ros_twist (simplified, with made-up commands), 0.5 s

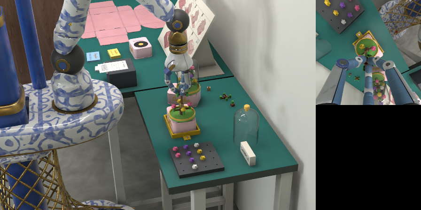R 411 -100 159, -1 1 -100, -40 91 1, 7, tips 0 -14 146, 5 4 146, -12 7 147. Base. Camera 88 -1597 1053, 14 84 -53, 98 -19 -5

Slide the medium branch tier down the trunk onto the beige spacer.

twist: {linear: {x: 0.000, y: 0.000, z: -0.025}, angular: {x: 0.00, y: 0.00, z: 0.00}}
gripper: {position: 0.000}
thumb: {thumb_x: 0.000, thumb_y: 0.000, thumb_z: 0.000}
index: {index_x: 0.000, index_y: 0.000, index_z: 0.000}
middle: {middle_x: 0.000, middle_y: 0.000, middle_z: 0.000}
cmd_vel: {linear: {x: 0.000, y: 0.000}, angular: {z: 0.000}}
